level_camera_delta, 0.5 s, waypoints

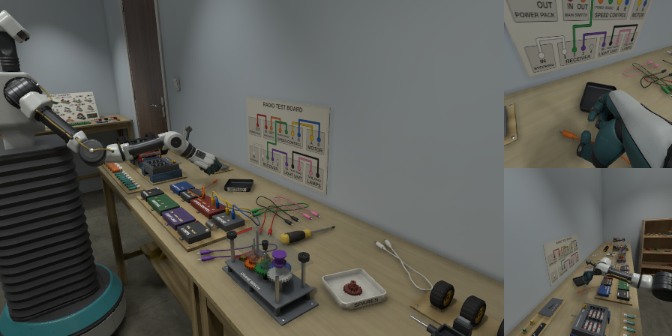R -192 466 1412, 13 85 50, 96 1 -26, 9, tips 18 30 106, 18 64 108, 7 44 74, -10 40 66, -21 39 59. Base. Camera 533, -1 31 95, 100 3 0

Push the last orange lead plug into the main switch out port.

R500524500499500500501t500500500i500500500m500500499l500500500 B500500500
